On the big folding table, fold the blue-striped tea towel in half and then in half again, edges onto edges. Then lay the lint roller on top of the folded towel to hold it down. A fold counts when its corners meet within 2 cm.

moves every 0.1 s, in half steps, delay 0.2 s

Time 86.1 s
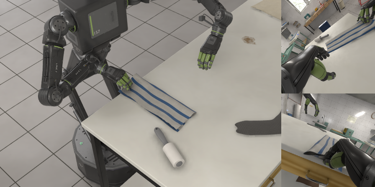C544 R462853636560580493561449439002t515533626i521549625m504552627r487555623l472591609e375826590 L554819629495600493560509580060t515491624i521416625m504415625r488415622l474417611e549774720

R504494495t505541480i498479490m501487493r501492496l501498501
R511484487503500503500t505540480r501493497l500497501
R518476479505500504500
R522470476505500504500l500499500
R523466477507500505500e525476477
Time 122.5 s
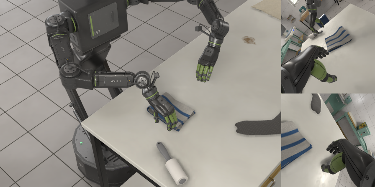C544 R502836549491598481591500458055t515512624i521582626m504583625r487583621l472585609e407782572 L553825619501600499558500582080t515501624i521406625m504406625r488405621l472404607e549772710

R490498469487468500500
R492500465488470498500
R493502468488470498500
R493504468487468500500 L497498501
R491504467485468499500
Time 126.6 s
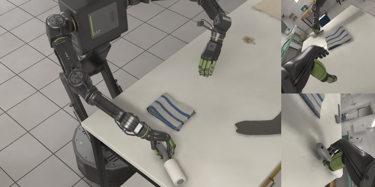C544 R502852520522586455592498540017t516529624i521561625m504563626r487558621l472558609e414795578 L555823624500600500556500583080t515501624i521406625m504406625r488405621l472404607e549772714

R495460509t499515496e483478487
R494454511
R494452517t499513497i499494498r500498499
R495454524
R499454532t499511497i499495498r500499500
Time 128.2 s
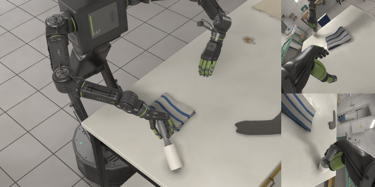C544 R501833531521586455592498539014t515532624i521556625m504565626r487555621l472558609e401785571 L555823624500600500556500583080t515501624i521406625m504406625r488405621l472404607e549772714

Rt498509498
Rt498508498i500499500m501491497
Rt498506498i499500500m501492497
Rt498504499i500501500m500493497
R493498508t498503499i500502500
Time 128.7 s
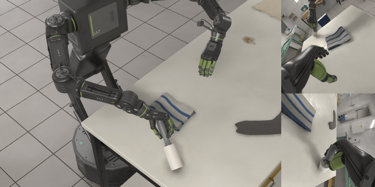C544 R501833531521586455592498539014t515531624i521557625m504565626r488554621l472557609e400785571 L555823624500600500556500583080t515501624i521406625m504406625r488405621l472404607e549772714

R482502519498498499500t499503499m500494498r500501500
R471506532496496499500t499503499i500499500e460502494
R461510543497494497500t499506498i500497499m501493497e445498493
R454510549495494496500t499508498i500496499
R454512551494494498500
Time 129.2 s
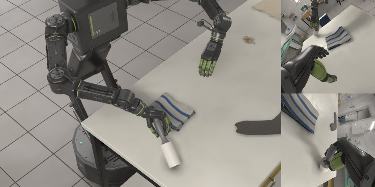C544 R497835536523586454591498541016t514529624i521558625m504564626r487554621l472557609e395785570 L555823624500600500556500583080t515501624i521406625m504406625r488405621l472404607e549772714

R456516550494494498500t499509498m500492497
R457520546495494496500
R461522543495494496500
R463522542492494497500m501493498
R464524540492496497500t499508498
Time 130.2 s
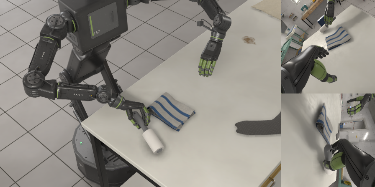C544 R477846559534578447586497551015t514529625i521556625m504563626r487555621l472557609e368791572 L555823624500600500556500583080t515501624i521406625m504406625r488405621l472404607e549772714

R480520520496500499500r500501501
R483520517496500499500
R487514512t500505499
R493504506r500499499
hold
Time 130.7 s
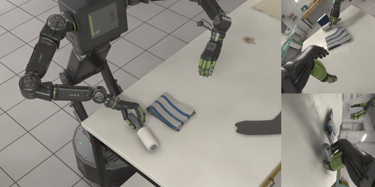C544 R472852564536575444586497552016t515528625i521558625m504562626r487556622l472557609e362796575 L555823624500600500556500583080t515501624i521406625m504406625r488405621l472404607e549772713

hold
hold
hold
R499498502498500499500t500503499m500498499r501500500
Rt500501500m500499500r501500500
Rt500499500i500501500m500501500r500501500l500501500
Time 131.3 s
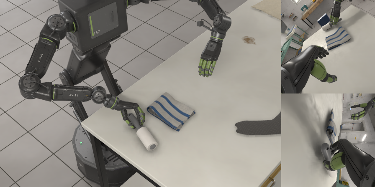C544 R472852565536575444586497552016t515529625i521558625m504562626r487555621l472557609e361797576 L555823624500600500556500583080t515501624i521406625m504406625r488405621l472404607e549772713

Rt500497500i500504500m500503500r499503500l500504500
Rt500495500i500506500m500505500r499504500l500506500
R497498501t500485499i500518500m500514499r500520500l500520500
Rt500476500i500527501m500521500r500526501l498528500
Rt500476500i500530500m500525500r500532501l500526499
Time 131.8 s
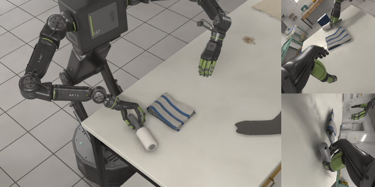C544 R472852565537574444586497552026t515524625i521563625m504567626r487559621l472562609e361797576 L555823624500600500556500583080t515501624i521406625m504406625r488405621l472404607e549772713

Rm500519500r500521500l501519496
Rr500513499
hold
Rl500502499
hold
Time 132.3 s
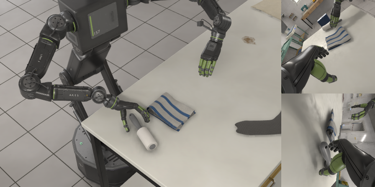C544 R472852565537574444586497552083t515497625i521596625m504595626r487596622l472596606e361797576 L555823624500600500556500583080t515501624i521406625m504406625r488405621l472404607e549772713

hold
Rl500499500
hold
Rl500501500
Rl500501500
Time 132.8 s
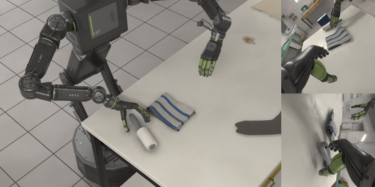C544 R472852565537574444586497552083t515497625i521596625m504596626r487597622l472596606e361797576 L555823624500600500556500583080t515501624i521406625m504406625r488405621l472404607e549772713

hold
hold
R497494501
R498482499506502502500
R497466497512502507500
R499456491516502510500
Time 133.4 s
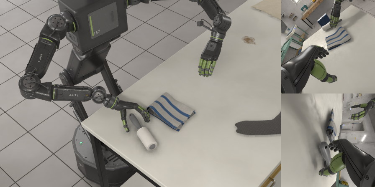C544 R472852565537574444586497552083t515497625i521596625m504596626r487597622l472597606e361797576 L555823624500600500556500583080t515501624i521406625m504406625r488405621l472404607e549772713

R503452486519502511500
R507460481526500512500e523450483
R509468476530498511500
R514474469533496510500
R518480468534496511500
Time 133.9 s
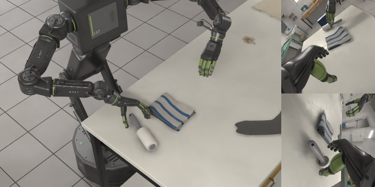C544 R472843561528585456587497550083t515497625i521596625m504596626r487597622l472597606e365786572 L555823624500600500556500583080t515501624i521406625m504406625r488405621l472404607e549772713

R519484466534496511500
R519492466533496508500
R518502464532498505500
R518510462532500505500
R517514466528500506500
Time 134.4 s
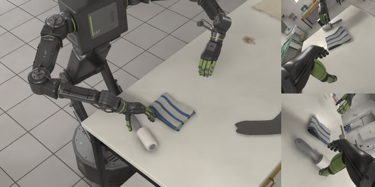C544 R476839553520597486586490551083t515497625i521596625m504596626r487597622l472597606e377785570 L555823624500600500556500583080t515501624i521406625m504406625r488405621l472404607e549772713

R514514473521500506500
R506506485512500502500
R500500496
hold
hold
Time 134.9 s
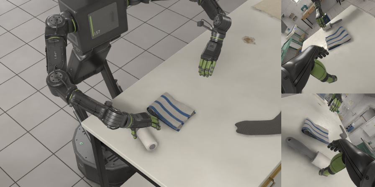C544 R481842546515598509586483548083t515497625i521596625m504596626r487597622l472597606e394789571 L555823624500600500556500583080t515501624i521406625m504406625r488405621l472404607e549772714

R496508500499502504500t500504500i500496501m500496500r500496500
R497520503498502506500t500505501m500499500l500497501
R498528506495502507500t500503500i500497500m500497500l500500501e508500501
R497530508495502507500t500505501i500497500l500498501
R496526505495502507500t500500499i500500499
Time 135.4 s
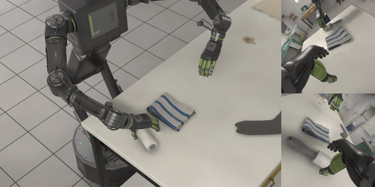C544 R480844546513599508587485548078t515500625i521593626m504594626r487594622l472596606e395790571 L555823624500600500556500583080t515501624i521406625m504406625r488405621l472404607e549772714

R496522505496502505500t500504500i500498500m500498500
R496512505499502504500t500498499i500501500m500500499
hold
R499498502m500501500
Rt500504500i500495500m500495500r500495500l500495501
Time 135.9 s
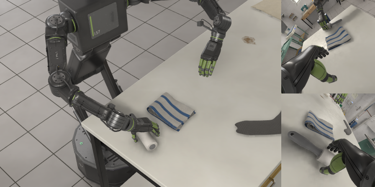C544 R480851547508600504588491546072t515504625i521591625m504591625r487593622l473593608e395791571 L555823624500600500556500583080t515501624i521406625m504406625r488405621l472404607e549772714

Rt500505500i500495500
Rt500505500i500496500m500495500r500495500l500495501
Rt500505500i500495500m500495500r500495500l499500499
Rt500505500m500495500r500495500l499502499
Rt500505500i500495500m500495500r500495500l499503498
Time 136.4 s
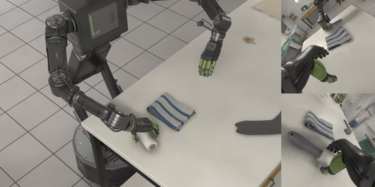C544 R480851547508600504588491546066t515506624i521587625m504587625r487588622l473584611e395791571 L555823624500600500556500583080t515501624i521406625m504406625r488405621l472404607e549772714

Rt500504500i500495500m500495500r500495500l499503498
Rt500504500i500495500m500495500r500495500l499503498
Rt500504500i500495500m500495500r500495500l499508498
Rt500504500i500495500m500495500r500495500
Rt499500500i500499500m500501500r500494500
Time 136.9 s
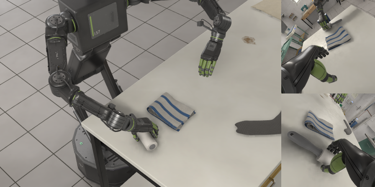C544 R480851547508600504588491546051t515513624i521579626m504579625r487580622l473582611e395791571 L555823624500600500556500583080t515501624i521406625m504406625r488405621l472404607e549772714

Rt500508499i500497499m500499499
Rt501517498i500493499m500497500r500498500
Rt501524496i500490498m500495499r501497499l500499500
Rt501522496
Rt501522496i500487498m500493499
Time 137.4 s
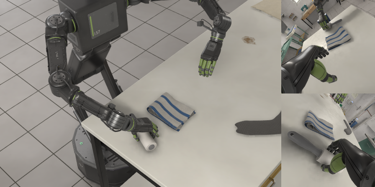C544 R480851547508600504588491546047t516514624i521577625m504577625r487576622l472590609e395791571 L555823624500600500556500583080t515501624i521406625m504406625r488405621l472404607e549772714

Rl500498500
Rt500522496
Ri499488498r500497500
Rl500498500
hold
hold
Rl500499500
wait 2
Rl500499500
R497496501
R499484504
R498468506
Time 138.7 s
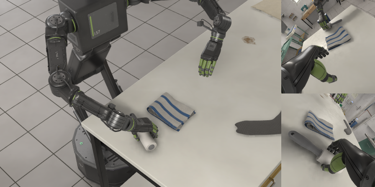C544 R480851547508600504588491546046t516515624i521576625m504576625r487576622l472584609e395791571 L555823624500600500556500583080t515501624i521406625m504406625r488405621l472404607e549772714

R500452506t499522495l500499500
R501444509
R508444518
R519448528
R529460538e513478499
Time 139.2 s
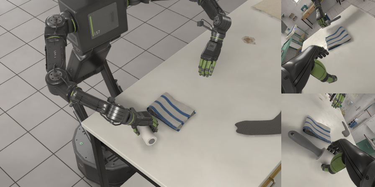C544 R481841548508600504588491546046t515515624i521576625m504576625r487576622l472583609e393787570 L555823624500600500556500583080t515501624i521406625m504406625r488405621l472404607e549772714

R533470544e520480499
R529478538
R519484528
R507490515
R500494506
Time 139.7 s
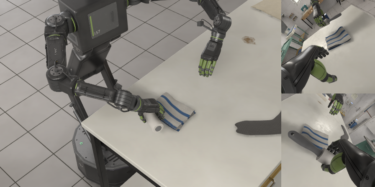C544 R489833557507600504588492546046t515515624i521576625m504576625r487576622l472582609e395782570 L555823624500600500556500583080t515501624i521406625m504406625r488405621l472404607e549772714

hold
hold
R507498511
R519500524
R534502540
R545504551500502500500
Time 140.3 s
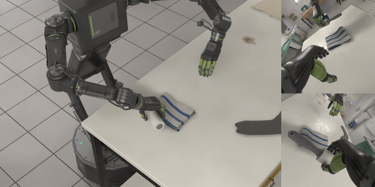C544 R490833559508600504588491546046t515515624i521576625m504576625r487576622l472582609e396781570 L555823624500600500556500583080t515501624i521406625m504406625r488405621l472404607e549772714

R550504555e541498509
R548506554500502500500e545498510
R546506553e545498512
R542512549500502500500
R531520537
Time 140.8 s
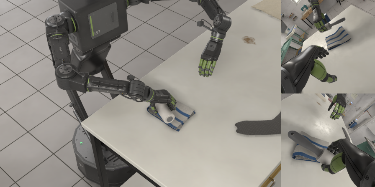C544 R502834572507600504589492545046t515515624i521576625m504576625r487576622l472582609e405781572 L555823624500600500556500583080t515501624i521406625m504406625r488405621l472404607e549772714

R518528526
R507536511
R499538502t500522496m501493498r500496499l500499500
R496532500
R497524501
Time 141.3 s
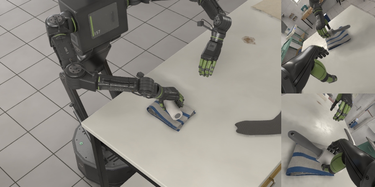C544 R510842581507600504589492544046t515515624i521576625m504576625r487576622l472582609e412784574 L555823624500600500556500583080t515501624i521406625m504406625r488405621l472404607e549772714

R497520501
R497518501
R497510501
hold
hold
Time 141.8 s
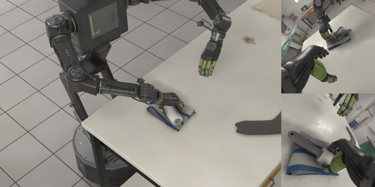C544 R510849581507600504589492544046t515515624i521576625m504576625r487576622l472582609e413789576 L555823624500600500556500583080t515501624i521406625m504406625r488405621l472404607e549772714

R496496500
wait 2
R497500501
R497502501t500517497i500492499m500495498r500498500l500499500
R497502501t500506500i500497500m500498500r500499500
Rt500499500i500501500m500501500r500501500l500501500
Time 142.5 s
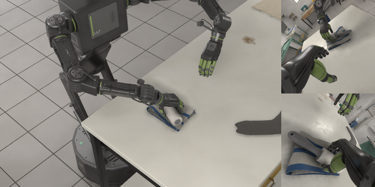C544 R510850581507600504589492544046t515515624i521576625m504576625r487576622l472582609e413790576 L555823624500600500556500583080t515501624i521406625m504406625r488405621l472404607e549772714

Rt500497500i500503500m500503500r500503500l500504500
Rt500496500i500505500m500505500r500505500l500506500
Rt500488500i500514500m500514500r500514500l500511498
Rt500490500i500511500m500511500l500507499
Rt500494500
R496496500t500499500
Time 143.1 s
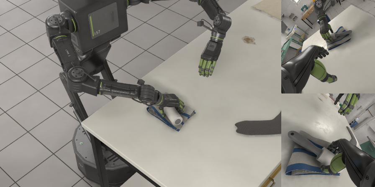C544 R510851581507600504589492544060t515508625i521584626m504583625r487583622l472589609e413790576 L555823624500600500556500583080t515501624i521406625m504406625r488405621l472404607e549772714

hold
Rr501500500
hold
hold
hold
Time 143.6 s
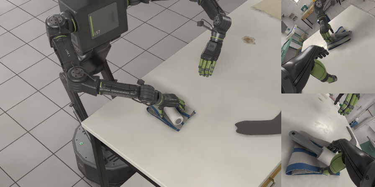C544 R510851581507600504589492544072t515503625i521590625m504590625r487591622l472592608e413790576 L555823624500600500556500583080t515501624i521406625m504406625r488405621l472404607e549772714

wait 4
R497496501
R497484501
R497468501
R496452500e500470494
R496444500
R493440495
R487442489
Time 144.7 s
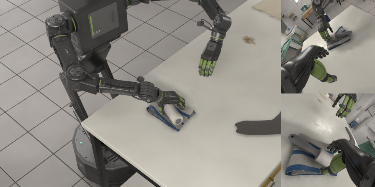C544 R510845581507600504589492544072t515503625i521590625m504590625r488591622l472592608e412786575 L555823624500600500556500583080t515501624i521406625m504406625r488405621l472404607e549772714

R476448472498502499500
R465456457494502500500
R453466442490502498500e464480487
R446474433490502498500e460482487
R445480431492502499500e461486490
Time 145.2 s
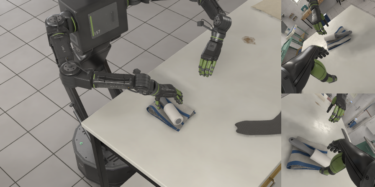C544 R506831574508600501590493544072t515503625i521590625m504590625r488591622l472592608e407779572 L555823624500600500556500583080t515501624i521406625m504406625r488405621l472404607e549772714

R445480431492502499500
R448480434492502499500
R451480437490502498500
R462486452492502499500
R475490469496502500500
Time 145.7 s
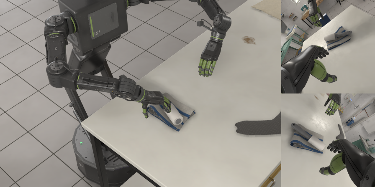C544 R492825555509599493590495542072t515503625i521590625m504590625r488591622l472592608e396776569 L555823624500600500556500583080t515501624i521406625m504406625r488405621l472404607e549772714

R486494486
hold
hold
hold
hold
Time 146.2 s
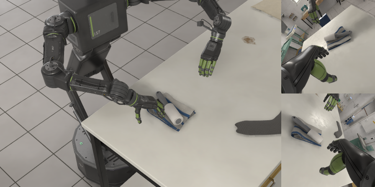C544 R486823547509599489591497541072t515503625i521590625m504590625r488591622l472592608e392775569 L555823624500600500556500583080t515501624i521406625m504406625r488405621l472404607e549772714

hold
hold
hold
hold
hold
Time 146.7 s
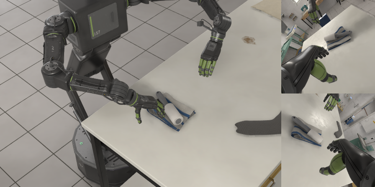C544 R487823547509599489591497541072t515503625i521590625m504590625r488591622l472592608e392775569 L555823624500600500556500583080t515501624i521406625m504406625r488405621l472404607e549772714

hold
hold
hold
hold
hold
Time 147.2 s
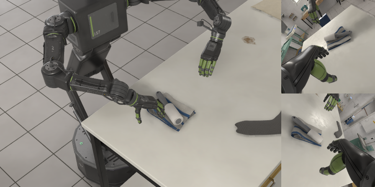C544 R487823547509599489591497541072t515503625i521590625m504590625r488591622l472592608e392775569 L555823624500600500556500583080t515501624i521406625m504406625r488405621l472404607e549772714

done
